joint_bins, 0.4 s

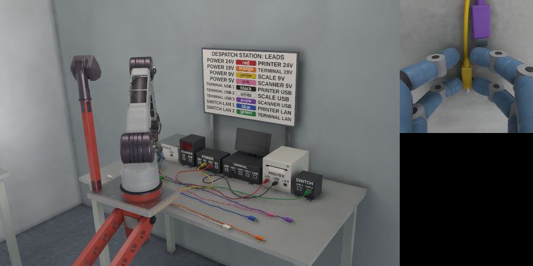R joints -34 46 109 0 26 -126, 707 293 817, -1 0 -100, -94 35 1, 10, tips 18 -14 145, 18 12 144, -18 13 144, -18 -13 144. Torso joints 441. Base. Camera -838 -1025 1661, 79 52 -31, 54 -84 -4

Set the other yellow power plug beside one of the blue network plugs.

128 129 128 128 128 128 42 128 128 128 128 129 128 128 128 129 128 127 129 128 128 128 128
